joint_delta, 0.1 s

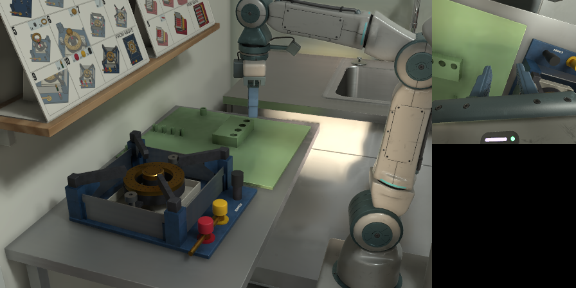R joints -9 -12 -9 95 -2 97 -18, 361 -11 178, 0 1 -100, -31 95 0, 39. Torso joints 143. Base. Camera 58 1060 623, 31 -85 -43, -94 -34 -1

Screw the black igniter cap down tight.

R515505470494492500455500 B500500500
